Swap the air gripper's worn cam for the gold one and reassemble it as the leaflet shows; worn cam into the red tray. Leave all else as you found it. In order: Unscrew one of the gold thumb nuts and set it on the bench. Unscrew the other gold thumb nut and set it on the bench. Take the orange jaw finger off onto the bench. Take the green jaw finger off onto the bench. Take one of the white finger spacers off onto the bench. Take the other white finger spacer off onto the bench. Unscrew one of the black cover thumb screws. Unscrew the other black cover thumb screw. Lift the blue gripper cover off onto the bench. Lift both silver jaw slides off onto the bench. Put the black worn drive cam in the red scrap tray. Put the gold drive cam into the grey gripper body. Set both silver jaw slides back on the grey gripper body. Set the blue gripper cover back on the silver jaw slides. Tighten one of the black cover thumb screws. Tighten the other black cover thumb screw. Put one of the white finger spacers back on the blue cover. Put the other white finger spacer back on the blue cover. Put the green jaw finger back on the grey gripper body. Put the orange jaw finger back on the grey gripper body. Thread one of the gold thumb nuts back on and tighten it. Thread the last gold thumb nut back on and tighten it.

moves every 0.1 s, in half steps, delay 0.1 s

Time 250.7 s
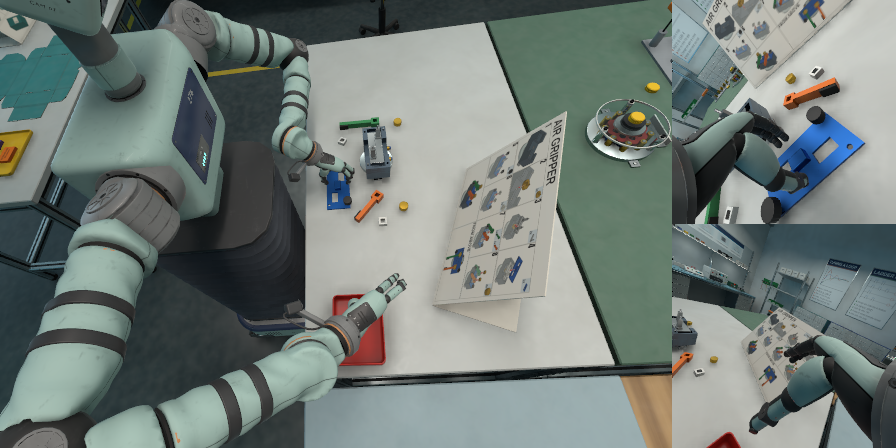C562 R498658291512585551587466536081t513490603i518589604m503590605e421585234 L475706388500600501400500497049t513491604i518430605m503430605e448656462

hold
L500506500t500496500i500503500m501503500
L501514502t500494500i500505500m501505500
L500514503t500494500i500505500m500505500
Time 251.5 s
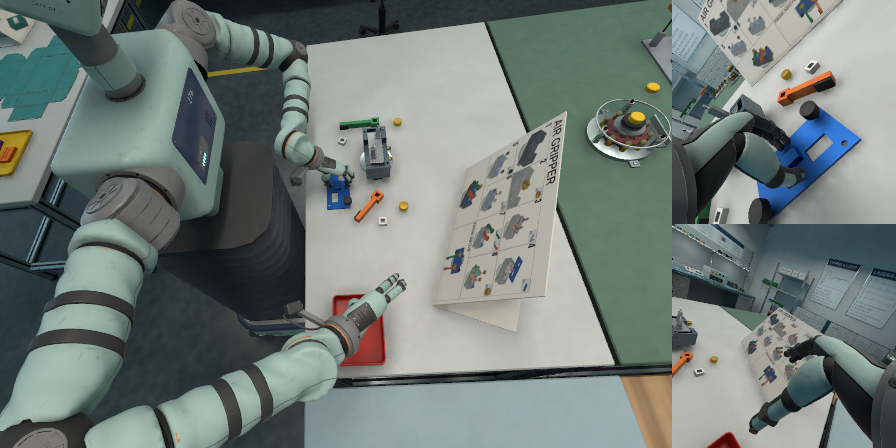C562 R498658291512585551587466536081t513490603i518589604m503590605e421585234 L475710388500600500400500497035t513484604i518437605m504437605e448657461

Li500505500m500505500
Lt500496500i500505500m500505500
Lt500496500i500505500m500505500
Lt500496500i500505500m500505500
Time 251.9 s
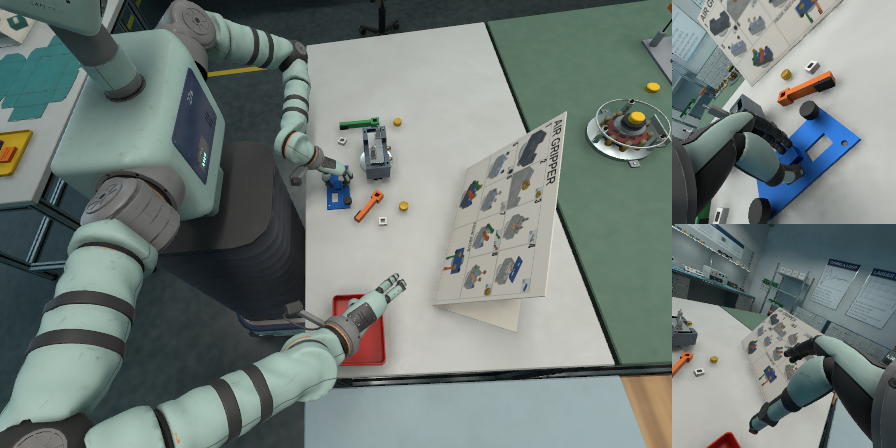C562 R498658291512585551587466536081t513490603i518589604m503590605e421585234 L475710388500600500400500497025t513480604i518443605m504443605e448657461

Lt500496500i500505500m500505500
Lt500496500i500505500m500505500
Lt500496500i500505500m500505500
Lt500495499i500503499m500501499
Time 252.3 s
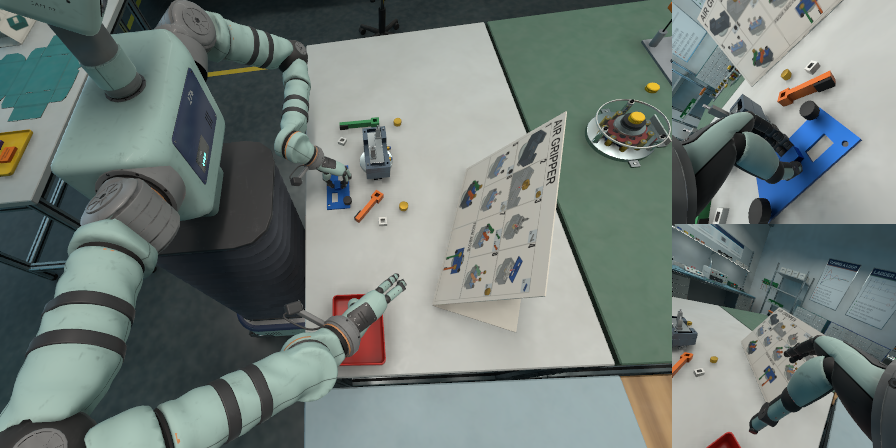C562 R498658291512585551587466536081t513490603i518589604m503590605e421585234 L475710388500600500400500497016t513477605i518448606m504448606e448657461

Lt501488496i500506497m500502498
Lt501483494i499509496m500504497
L498496501
L498478501i499511496m500506498
L498454501e509488506
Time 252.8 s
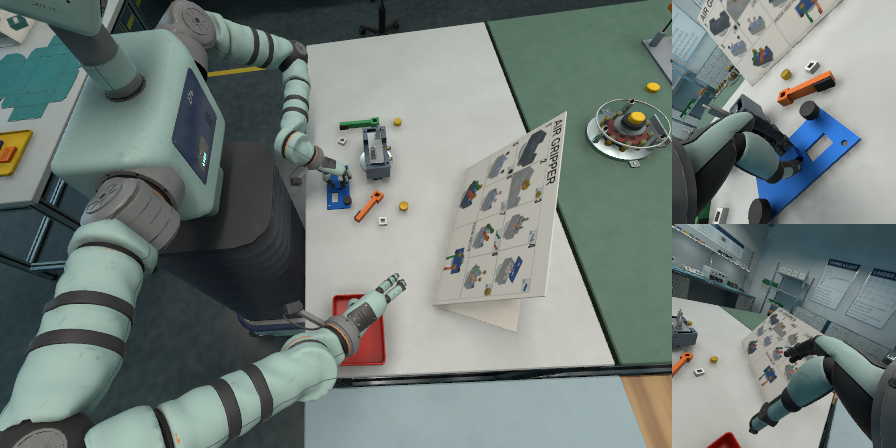C562 R498658291512585551587466536081t513490603i518589604m503590605e421585234 L475710388500600500400500497013t513475604i517449605m503449605e448657461

L500430503e513482505
L500410503e517482503
L503400505e521478502
L511402512e525468504
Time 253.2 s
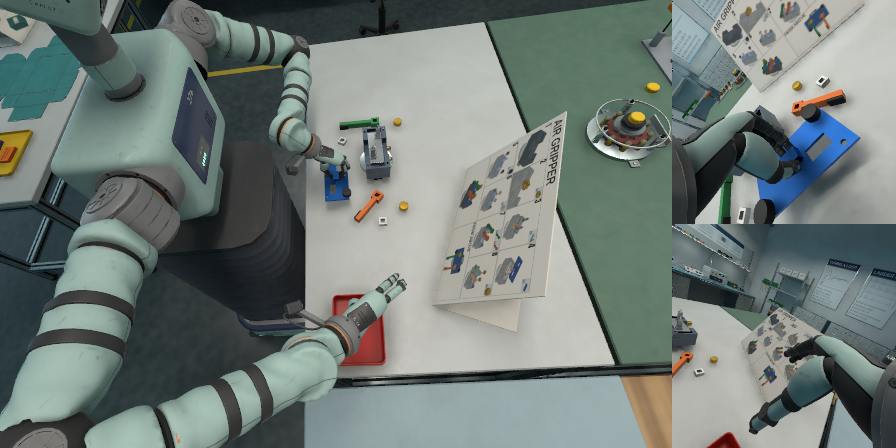C562 R498658291512585551587466536081t513490603i518589604m503590605e421585234 L475696388500600500400500497013t513475604i517449605m503449605e450654462

L535418529e522452524
L560438546
L575460557
L581476563
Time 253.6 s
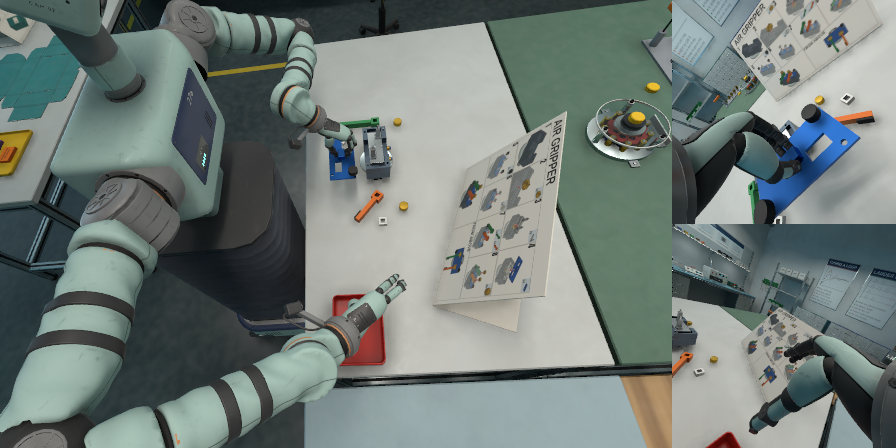C562 R498658291512585551587466536081t513490603i518589604m503590605e421585234 L483678393500600500400500498013t513475604i517449605m503449605e454644467

L581486563499498498500
L573492558
L548510540
L521522519
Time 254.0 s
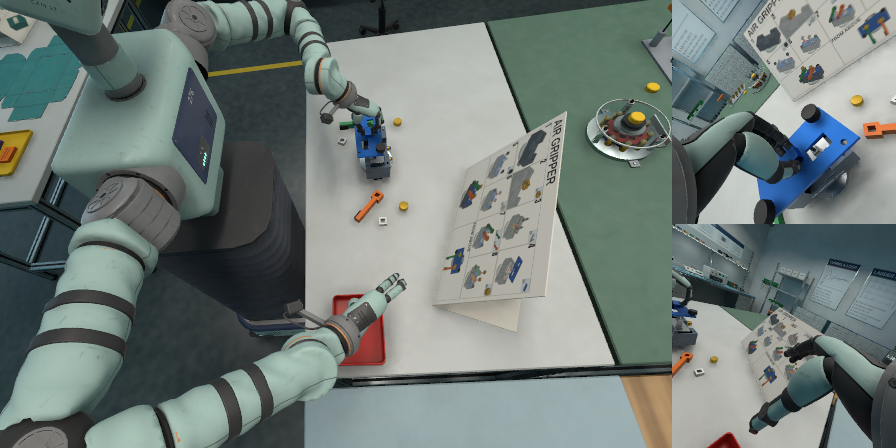C562 R498658292512585551587466536081t513490603i518589604m503590605e421585234 L501675406500600500400500497013t513475604i517449605m503449605e451636476

L505516507
L497504500
hold
hold
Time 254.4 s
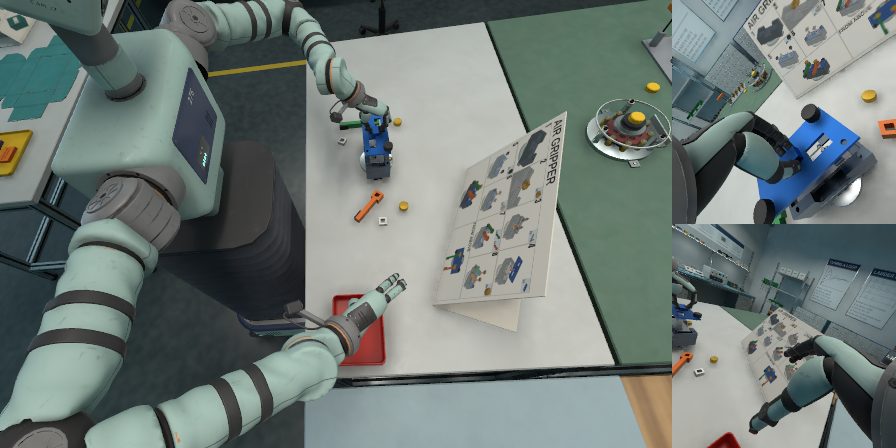C562 R498658291512585551587466536081t513490603i518589604m503590605e421585234 L504679409500600500400500497013t513475604i517449605m503449605e449637477

hold
L498498501502500499500
L498502501503502498500
L497508500
L497518500502502499500
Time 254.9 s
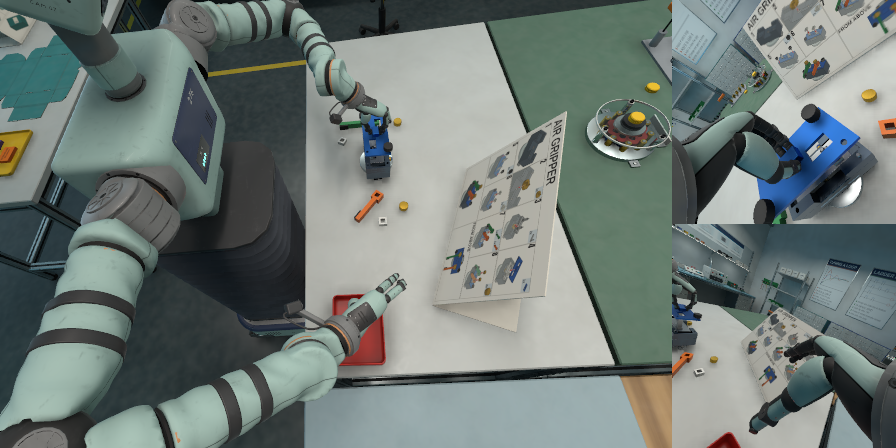C562 R498658291512585551587466536081t513490603i518589604m503590605e421585234 L504680409501600501400501497013t513475604i517449605m503449605e449638476

L498528501
L497534502
L497532502
L498524501
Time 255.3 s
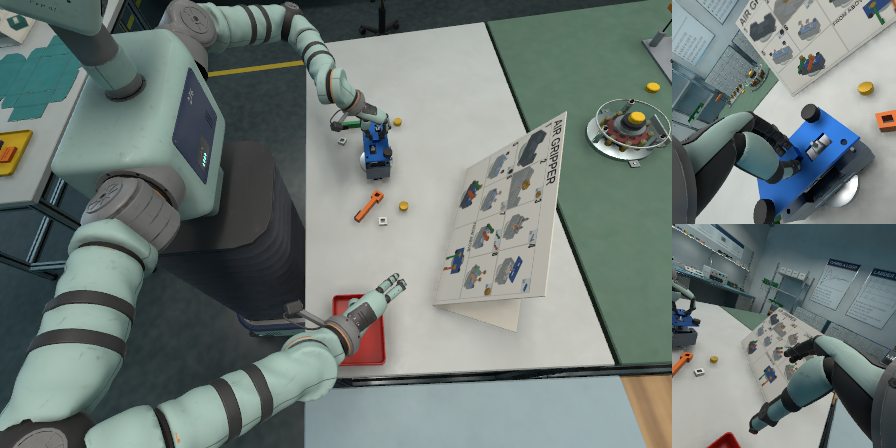C562 R498658291512585551587466536081t513490603i518589604m503590605e421585234 L504686409501600502400502498013t513475604i517449605m503449605e448641476

L497512500
hold
hold
hold
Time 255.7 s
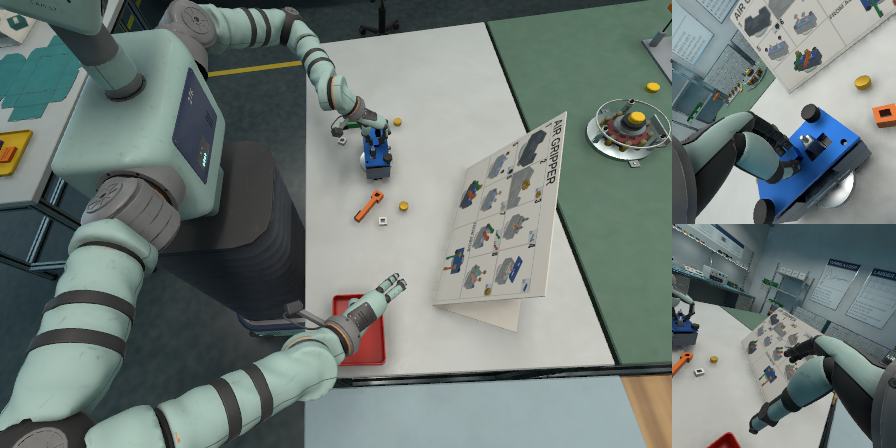C562 R498658291512585551587466536081t513490603i518589604m503590605e421585234 L504690408502600502400502498013t513475604i517449605m503449605e447643475

L498500501
L498504501
hold
hold
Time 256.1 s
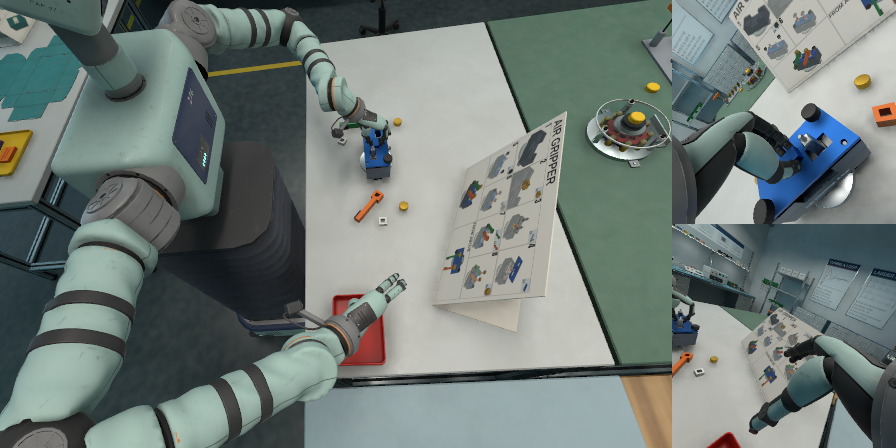C562 R498658291512585551587466536081t513490603i518589604m503590605e421585234 L504691408502600502400502498013t513475604i517449605m503449605e447643475

hold
L498498501
L500498503
L498496501
L496496501
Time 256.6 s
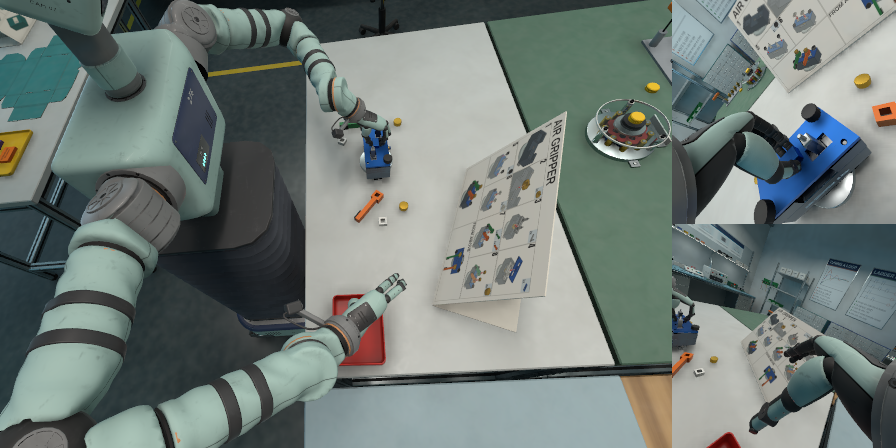C562 R498658291512585551587466536081t513490603i518589604m503590605e421585234 L504691409502600502400502498013t513475604i517449605m503449605e447644475

hold
L498498501
hold
hold
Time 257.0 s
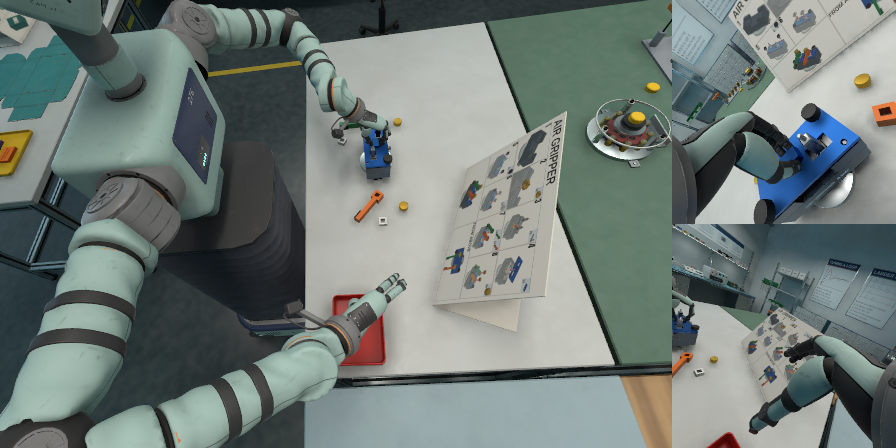C562 R498658291512585551587466536081t513490603i518589604m503590605e421585234 L504691409502600502400502498013t513475604i517449605m503449605e447644475

hold
L498500501
L498504501
hold
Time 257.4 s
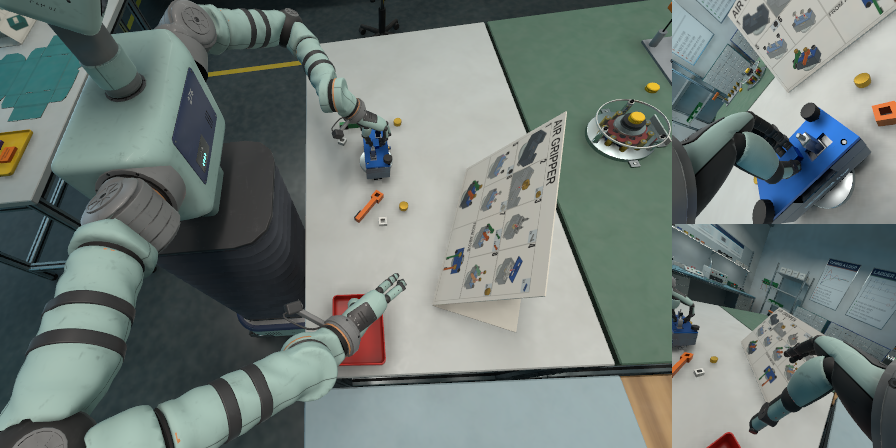C562 R498658291512585551587466536081t513490603i518589604m503590605e421585234 L504692409502600502400502498013t513475604i517449605m503449605e447644475

hold
L498498501t500489497i500508497
Lt500496499i500503499m500502499
Lt500501500i500499500m500499500
Lt500501500i500499500m500498500
Lt500501500i500498500m500498500
Lt500502500i500498500m500497500
Lt500505500i500493500m500493500
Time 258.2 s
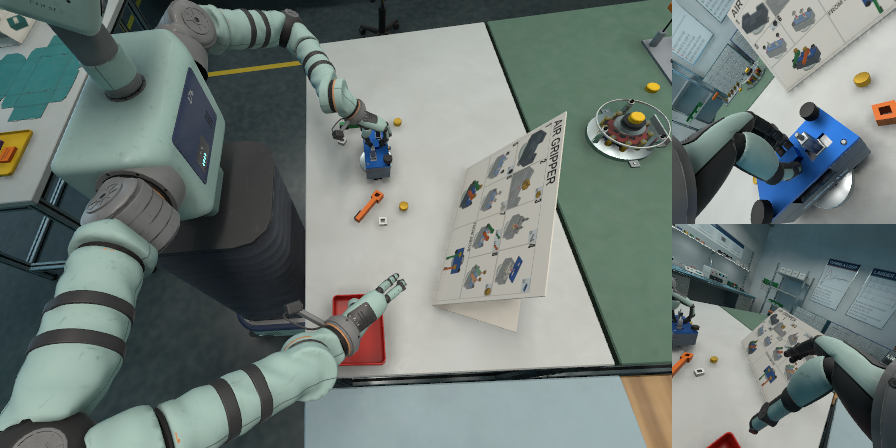C562 R498658291512585551587466536081t513490603i518589604m503590605e421585234 L504692409502600502400502498018t513477604i517447605m503447605e447644475

Lt500511500i500488500m500488500
Lt500508500
hold
hold
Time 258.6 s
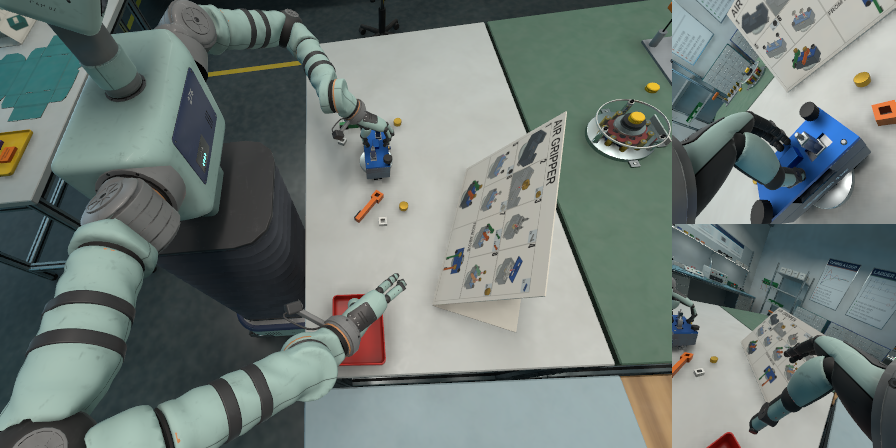C562 R498658291512585551587466536081t513490603i518589604m503590605e421585234 L504692409502600502400502498038t512486604i517436605m503436605e447644475

Li500499500
L497494502
L497478502
L497460502500504500500
L496460508500528500500
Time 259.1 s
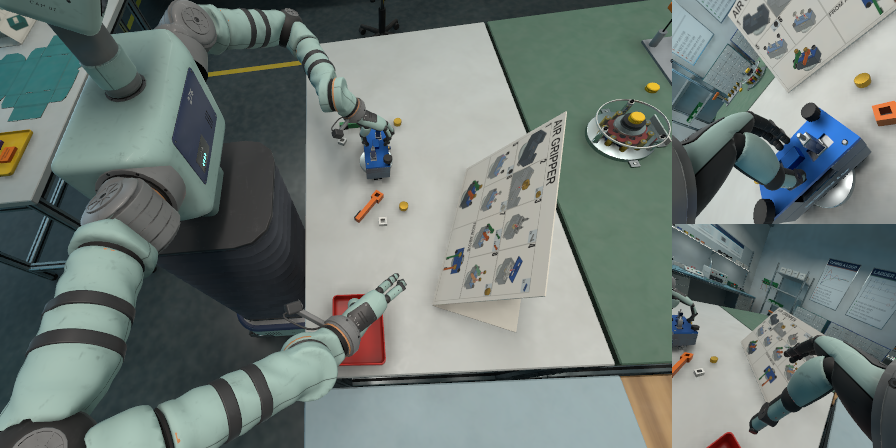C562 R498658291512585551587466536081t513490603i518589604m503590605e421585234 L504690409502600502400502498040t512487604i517435605m503435605e447643475

L492466516500554500500
L488480521498570501500
L486492525498580501500
L487494526498584501500
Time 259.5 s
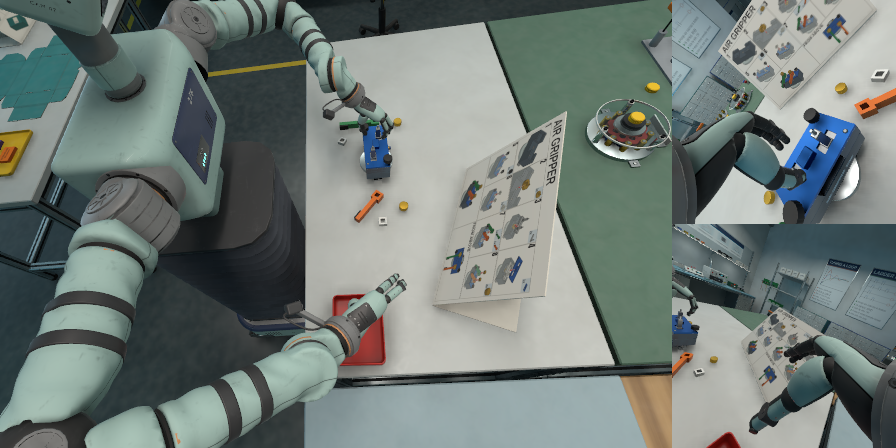C562 R498658291512585551587466536081t513490603i518589604m503590605e421585234 L503684411501600502406501533040t512487604i517435605m503435605e443634483

L489494525498584501500
L490496524498584501500
L490494524498584501500
L489494523500584500500
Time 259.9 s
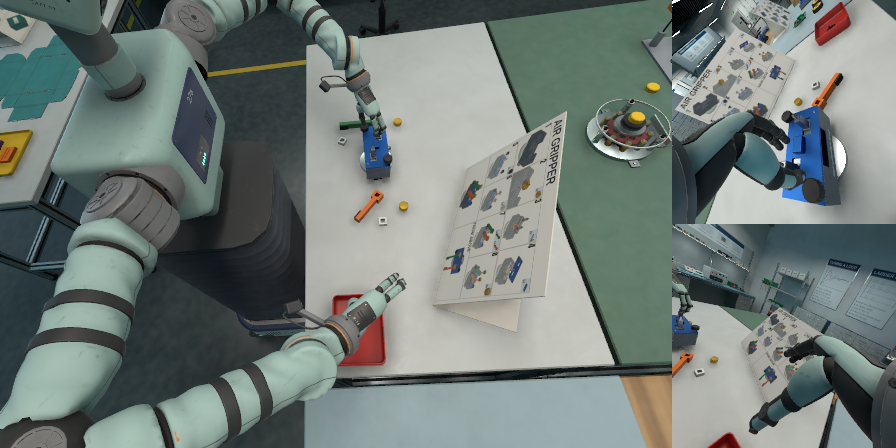C562 R497658292512585551587466536081t513490603i518589604m503590605e421585234 L500684417501600501445500583040t512487604i517435605m503435605e440622488

L488494521500584500500
L488496521500584503500
L488498521500582503500
L488512518501568502500
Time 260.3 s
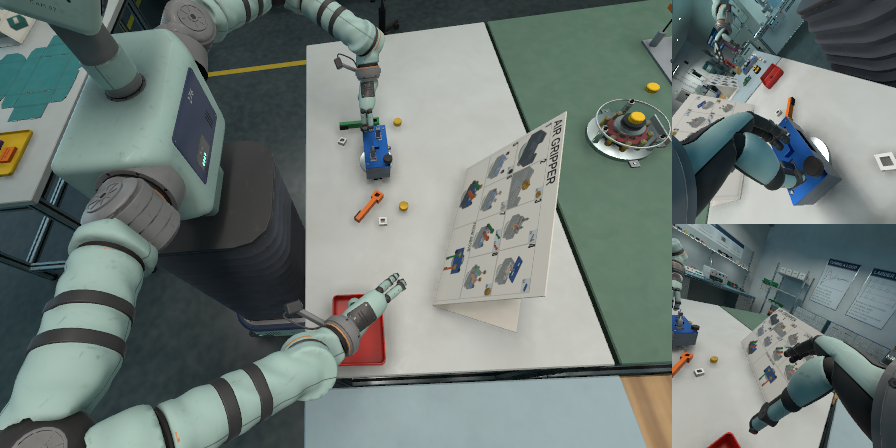C562 R497658292512585551587466536081t513490603i518589604m503590605e421585234 L498683421501600500506500600040t512487604i517435605m503435605e444623486

L492526513501550502500
L495532506500528500500
L495530503
L497518502
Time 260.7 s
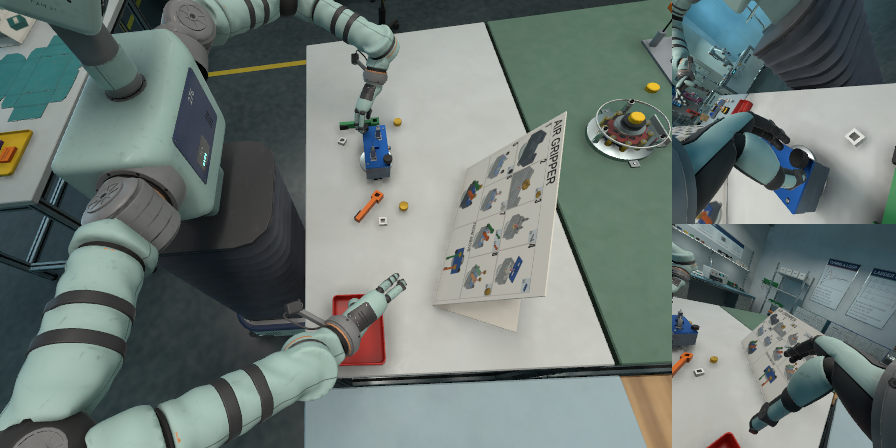C562 R498658291512585551587466536081t513490603i518589604m503590605e421585234 L497688424500600499543500590040t512487604i517435605m503435605e449627481

L498504501
hold
hold
L492498486
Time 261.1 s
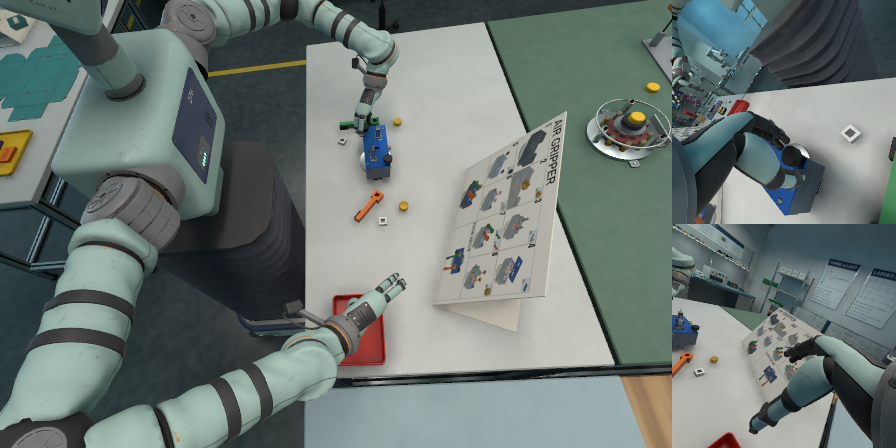C562 R497658292512585551587466536081t513490603i518589604m503590605e421585234 L496691424500600500544500590040t512487604i517435605m503435605e449629480

L487498475
L495496476
L505496479
L505498477500500500500t500495500
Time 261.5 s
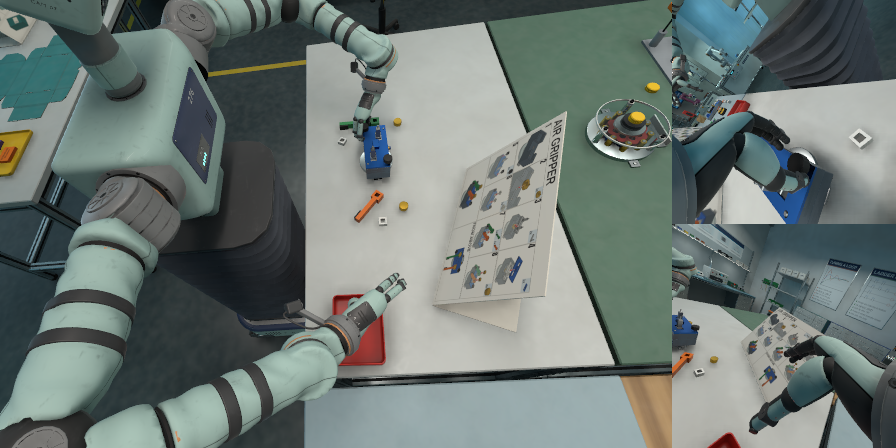C562 R498658292512585551587466536081t513490603i518589604m503590605e421585234 L496691420501600500544500590045t513492604i517435605m503435605e450629480

L499498474t499493500
L487496475t500491500
L478496479t502489500
L473498490t504490500
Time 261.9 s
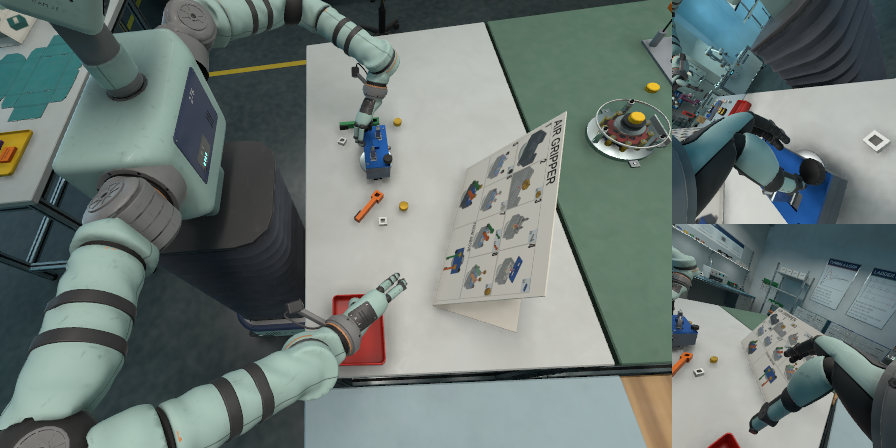C562 R498658292512585551587466536081t513490603i518589604m503590605e421585234 L496691415501600500544500590043t509491604i517435605m503435605e452630478

L473498500t505492500
L475498510t504497500
L484498519t502502500
L493500525t500504500
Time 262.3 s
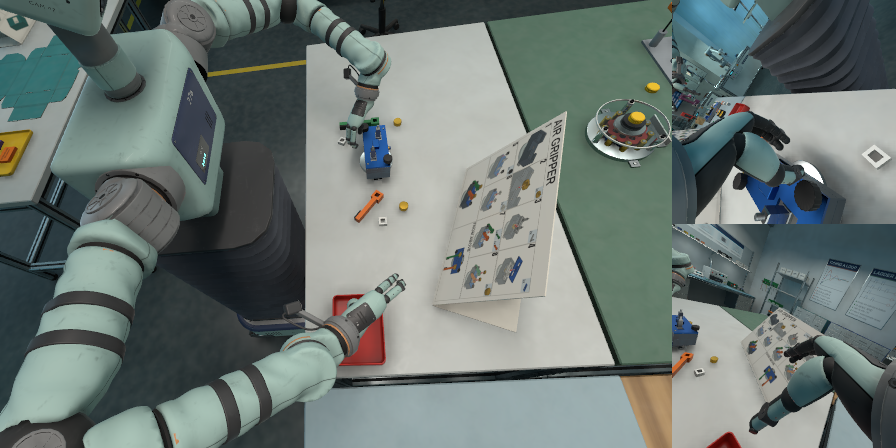C562 R497658291512585551587466536081t513490603i518589604m503590605e421585234 L490691415501600500544500590034t514482604i517435605m503435605e450630480

L499498523t499505500
L507498524t498508501
L516498523t497509501
L523500515t495511501
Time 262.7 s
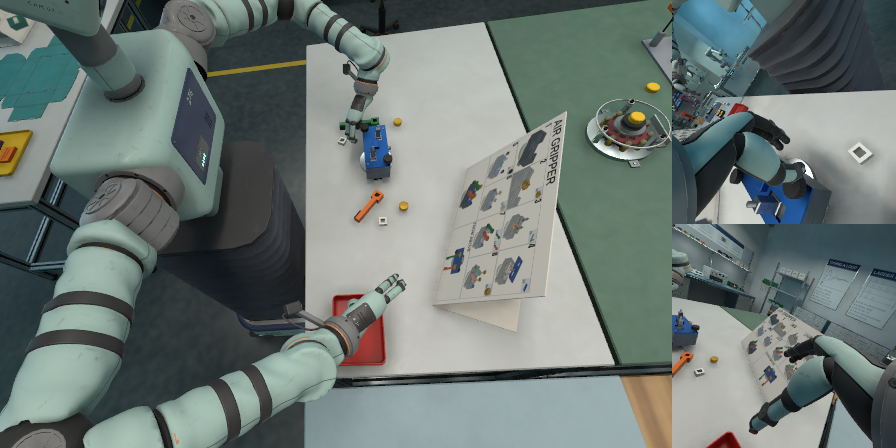C562 R497658291512585551587466536081t513490603i518589604m503590605e421585234 L491691420500600500543500590034t517481604i517435605m503435605e448629482

L527500503t494509500
L524498493t492507499
L516496481t492502499
L505496477t495499499
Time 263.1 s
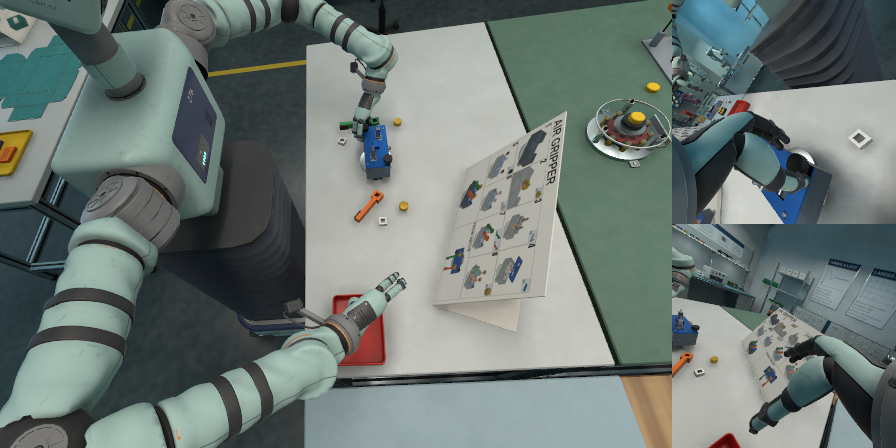C562 R498658292512585551587466536081t513490603i518589604m503590605e422585234 L496691420500600500543500590046t512493604i517435605m503435605e450630479

L497496475t500496500
L488496479t503495500
L481496484500500500500t504494501
L477498492t505494501e496494505
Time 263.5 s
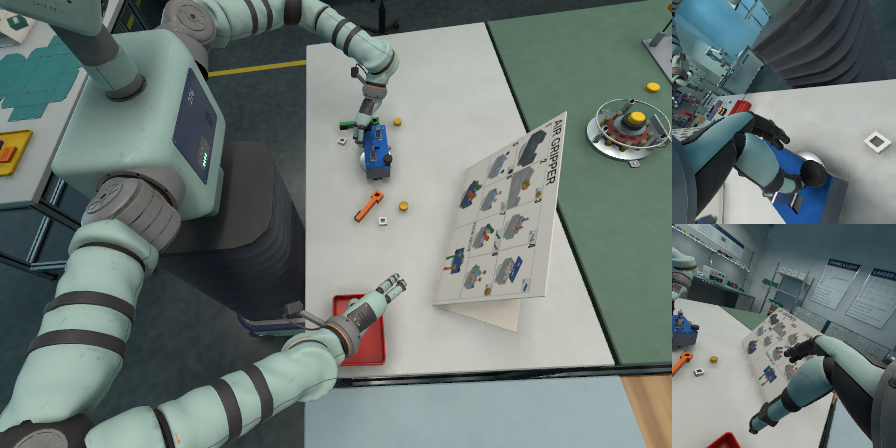C562 R498658291512585551587466536081t513490603i518589604m503590605e421585234 L495691415501600500544500590044t508491604i517435605m503435605e452630477

L473500500t506494501
L475500510t507496500
L479498519
L489498525t504502500
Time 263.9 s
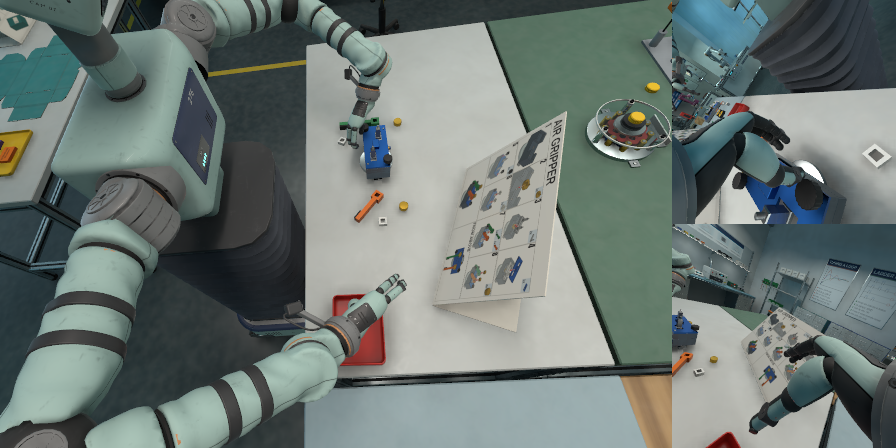C562 R497658291512585551587466536081t513490603i518589604m503590605e421585234 L491691415500600500544499590035t513483604i517435605m503435605e450629479

L499498526t502503500
L510498525t500504500
L517500520t498505500
L520498511t497504500
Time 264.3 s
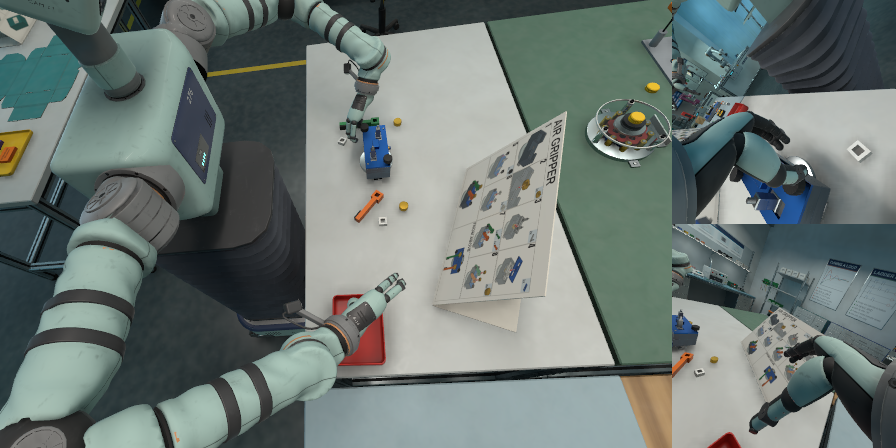C562 R497658292512585551587466536081t513490603i518589604m503590605e422585234 L491691420500600500544500590037t517484604i517435605m503435605e448629482

L521498502t495505500
L520498491t493504500
L516498481t491501500
L507496475t491497500
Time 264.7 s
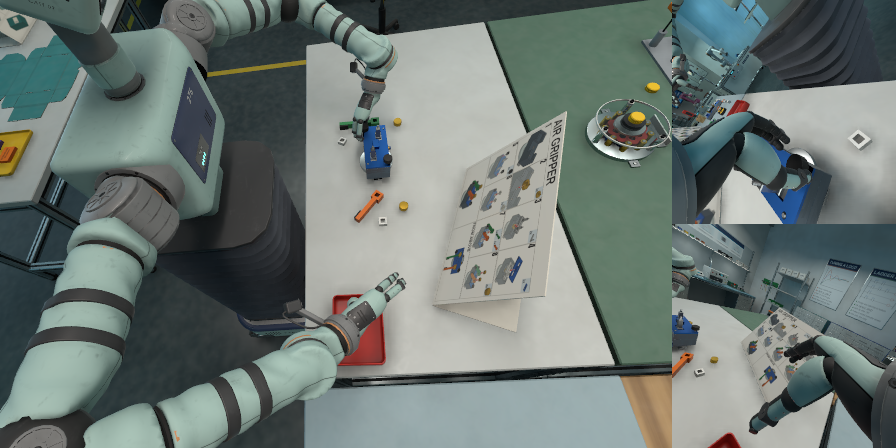C562 R497658292512585551587466536081t513490603i518589604m503590605e422585234 L496691420500600500543500590045t517492604i517435605m503435605e450629479

L498496472t493494500
L489496474t496493500
L481496479t500493500
L476498490t502494500
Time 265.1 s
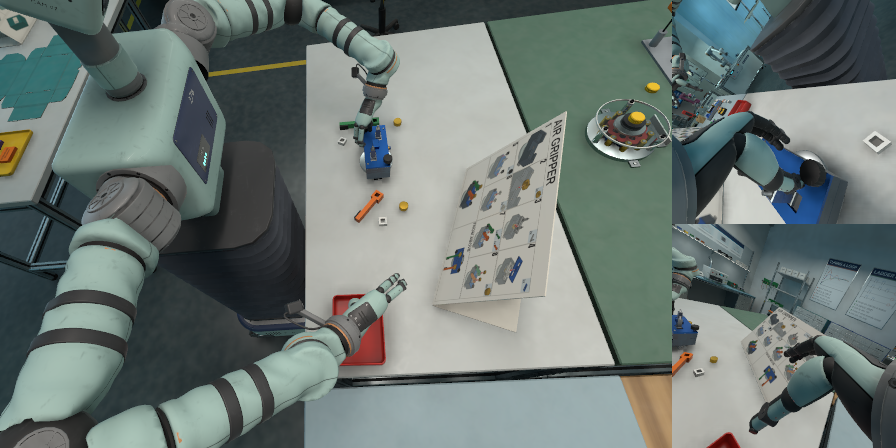C562 R498658291512585551587466536081t513490603i518589604m503590605e421585234 L495691415500600500544500590042t508489604i517435605m503435605e452630477

L474498501t503496500
L478498511t504498500
L483498517t504500500
L492498523t505502500
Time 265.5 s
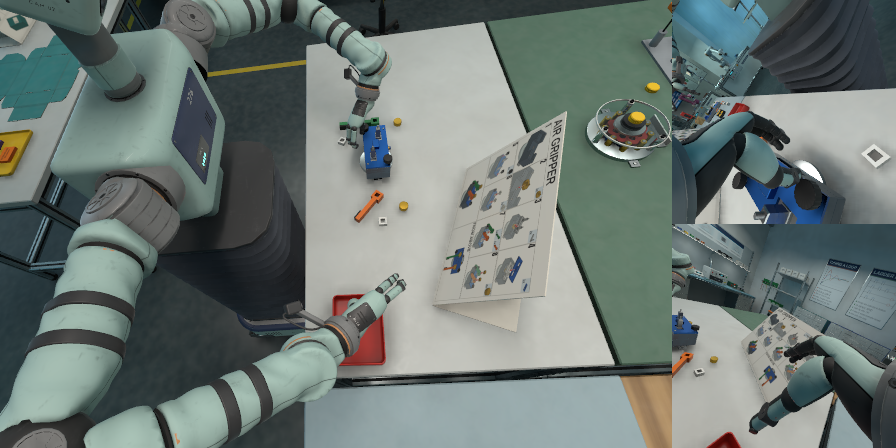C562 R497658291512585551587466536081t513490603i518589604m503590605e421585234 L491691415500600500544500590035t510482604i517435605m503435605e450630480

L499500526t504505501
L509500526t503508501
L516500523t501510501
L523500515t498512501
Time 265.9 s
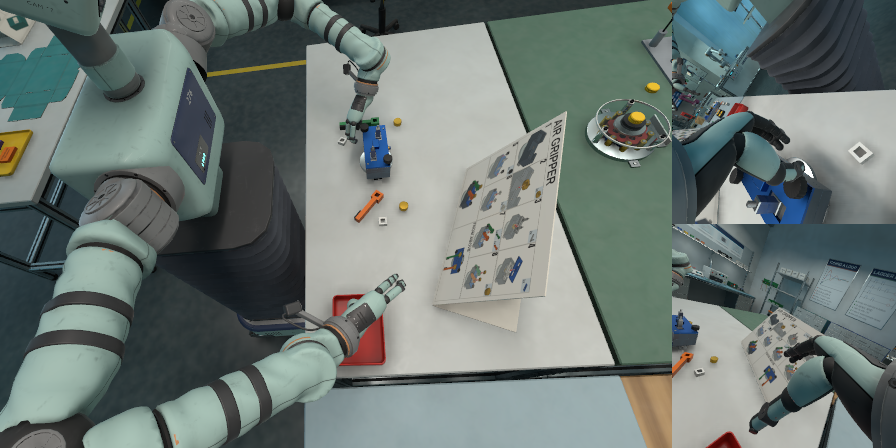C562 R497658291512585551587466536081t513490603i518589604m503590605e422585234 L491691420500600500544500590032t518479604i517435605m503435605e448629481

L525500504t495512501
L523498494t493509500
L517496483t492504500
L507496475t493500500
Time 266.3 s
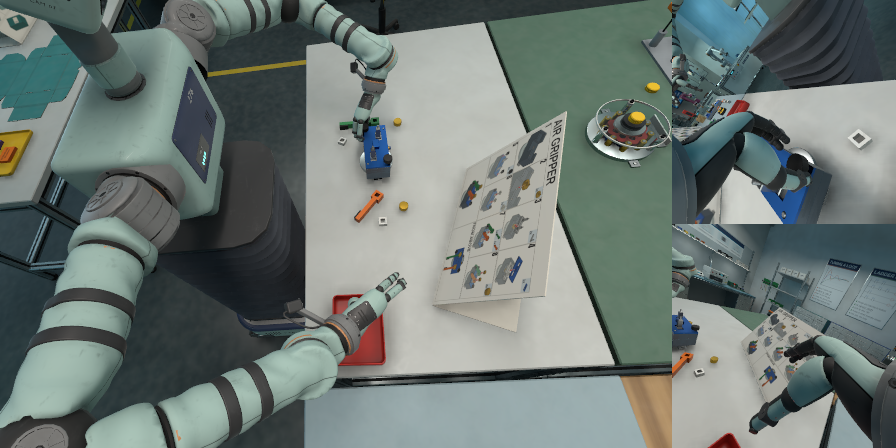C562 R498658292512585551587466536081t513490603i518589604m503590605e422585234 L496691420500600500543500590046t515493605i517435605m503435605e450629479

L496496473t496497500
L487498478t499495500
L480498485t501494500
L475498493t503494500
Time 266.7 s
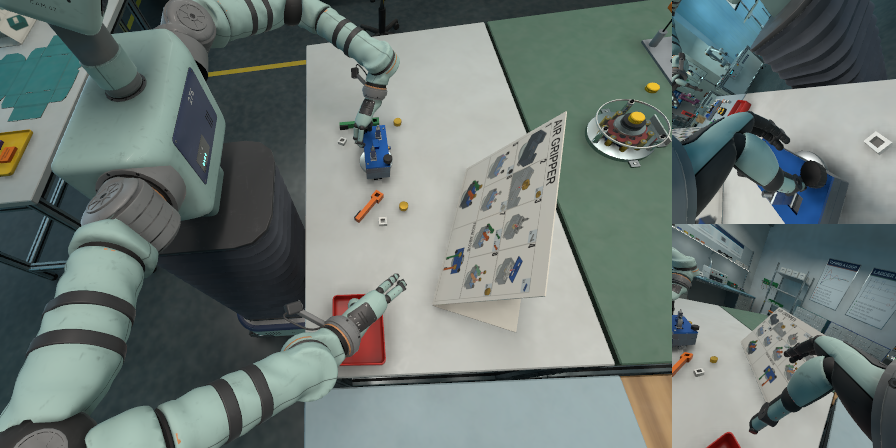C562 R498658291512585551587466536081t513490603i518589604m503590605e421585234 L495691415500600500544500590045t508493604i517435605m503435605e452630477

L476498500t505493500
L477498509t507495500
L479498519t508498500
L490498527t507501500
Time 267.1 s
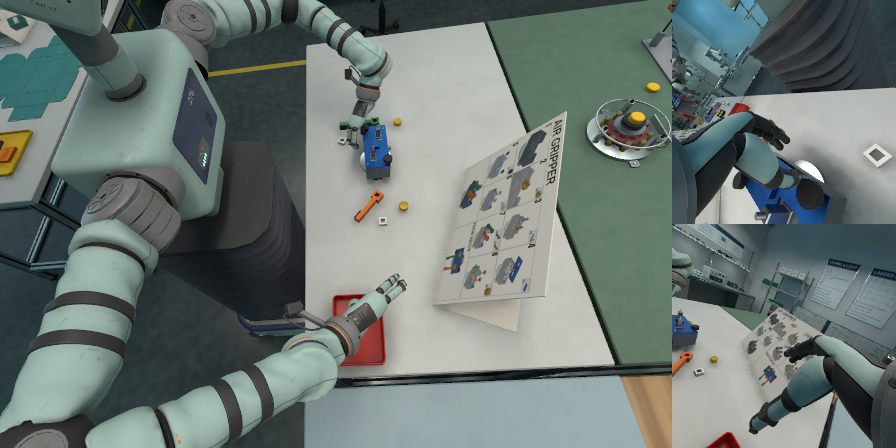C562 R498658291512585551587466536081t513490603i518589604m503590605e421585234 L491691415500600500544500590036t510483604i517435605m503435605e450630479

L498500528t505503501
L509500526t502505501
L517498520t500505501
L523498511t497506500
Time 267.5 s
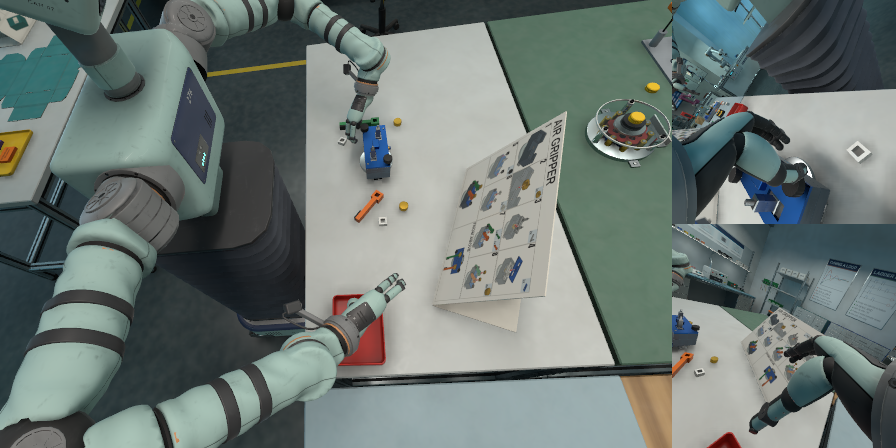C562 R497658292512585551587466536081t513490603i518589604m503590605e422585234 L491691420500600500544500590036t518484604i517435605m503435605e448629481

L522498507t496504500
L518498512t493504500
L513498518t492502500
L506498515t496500500
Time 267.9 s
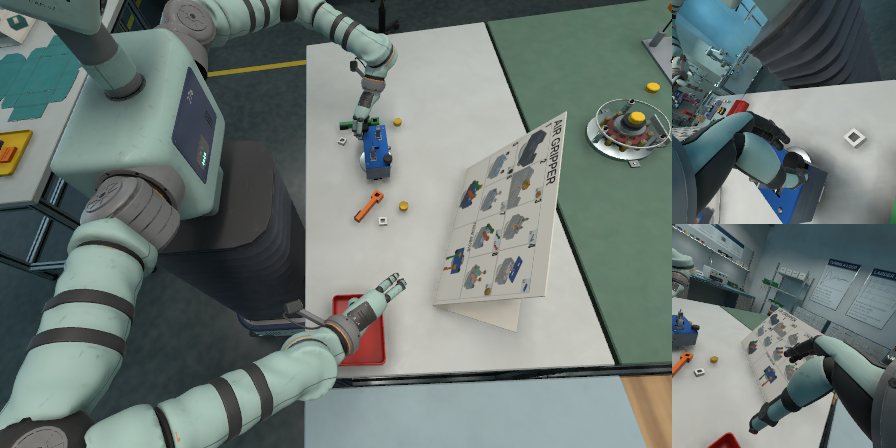C562 R498658292512585551587466536081t513490603i518589604m503590605e422585234 L496691423500600500544500590041t514489605i517435605m503435605e449629480

Lt499499500
Lt501498500
hold
hold
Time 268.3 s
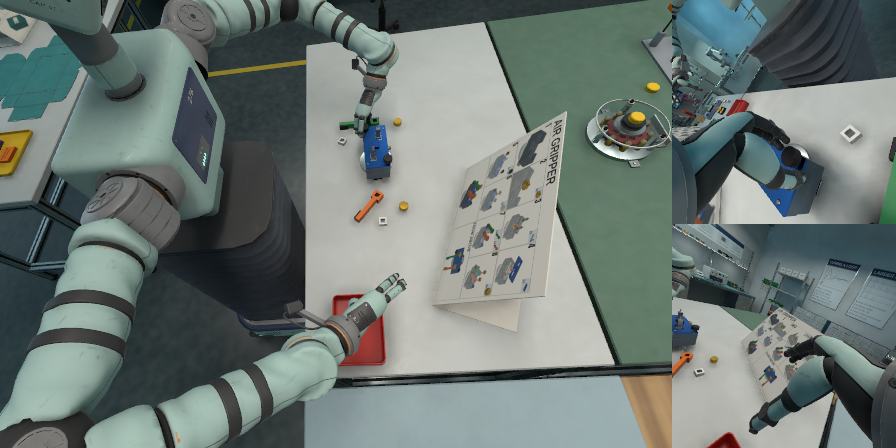C562 R497658292512585551587466536081t513490603i518589604m503590605e421585234 L496691424500600500544500590041t512488605i517435605m503435605e449629480

hold
L494496487
L490496475e508494497
L497496475e513496491
L507496478
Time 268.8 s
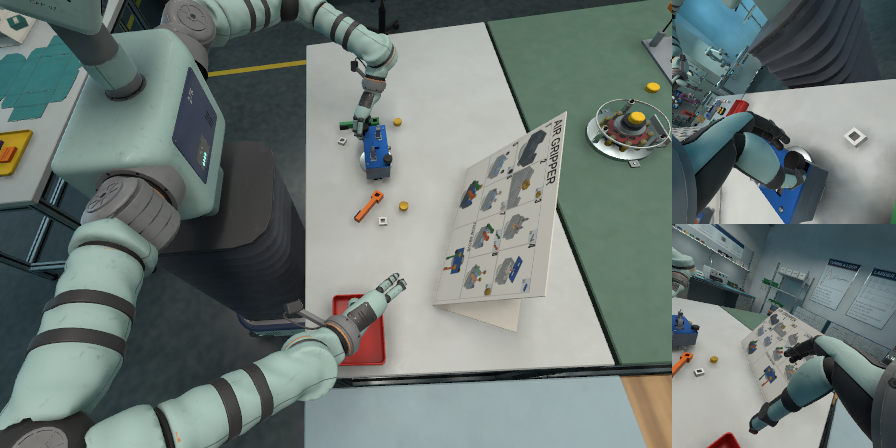C562 R498658292512585551587466536081t513490603i518589604m503590605e421585234 L495691422500600500544500590042t513489605i517435605m503435605e450629480

L505496477t499494500
L498498472t498492500
L489496474t499490499
L481496479t501489499
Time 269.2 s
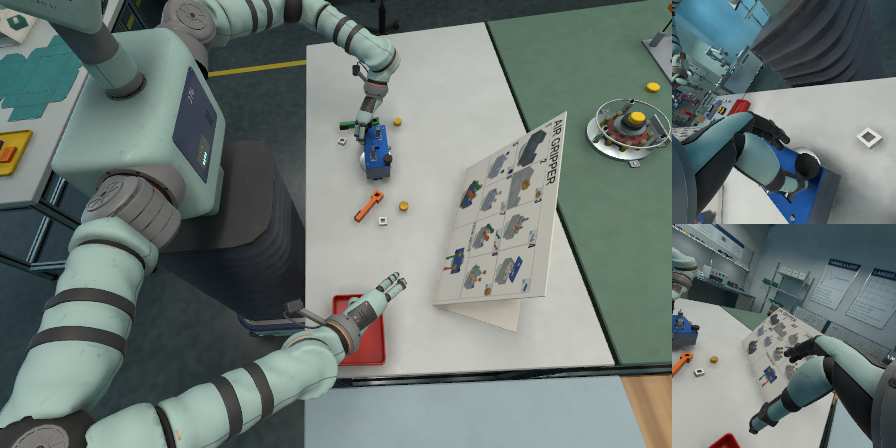C562 R498658292512585551587466536081t513490603i518589604m503590605e421585234 L497691417500600500544500590046t511493605i517435605m503435605e452629477

L473498490t503490499
L472498498t504494500
L477498509t503499500
L484498519t501503501
